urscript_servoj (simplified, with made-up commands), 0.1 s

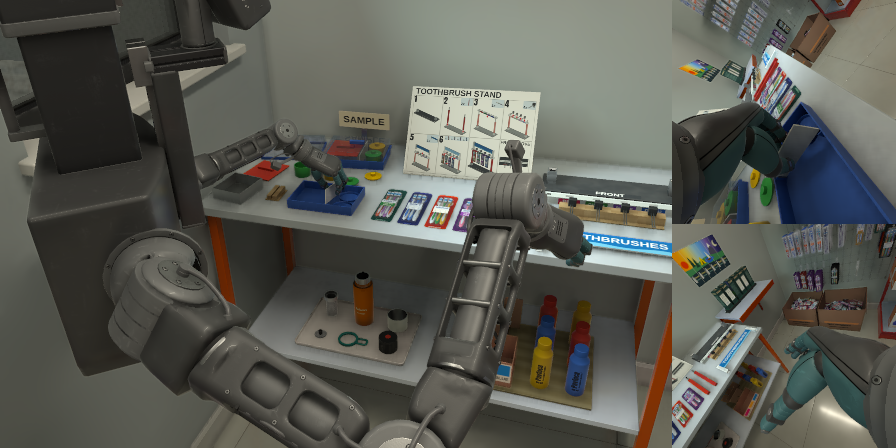R joints 56 51 -37 109 -117 75 -87, 606 -186 342, 18 74 -65, 86 -44 -27, 96, tips 15 -12 123, 21 106 124, 4 106 125, -13 107 122. L joints 12 52 11 64 80 -60 -83, 543 653 45, 30 25 -92, -76 65 -7, 14, tips 15 -32 125, 24 -61 126, 6 -61 125, -10 -41 64. Torso joints 393. Base. Camera 59 -882 871, 26 82 -51, 94 -33 -6
right: servoj([0.9834, 0.8880, -0.6441, 1.9059, -2.0452, 1.3029, -1.5183])
right: rq_move(0)
right: set_thumb([0.015, -0.012, 0.123])
right: set_index([0.021, 0.106, 0.124])
right: set_middle([0.004, 0.106, 0.125])
right: set_ring([-0.013, 0.107, 0.122])
left: servoj([0.2059, 0.9000, 0.1885, 1.1187, 1.3888, -1.0424, -1.4477])
left: rq_move(218)
left: set_thumb([0.015, -0.032, 0.125])
left: set_index([0.024, -0.061, 0.126])
left: set_middle([0.006, -0.061, 0.125])
left: set_ring([-0.010, -0.041, 0.064])
set_torso([0.393])
set_base([0.000, 0.000, 0.0000])

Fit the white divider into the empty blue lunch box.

left: servoj([0.2772, 0.9016, 0.1572, 1.0465, 1.3963, -1.0741, -1.4684])
left: rq_move(219)
left: set_ring([-0.010, -0.040, 0.065])
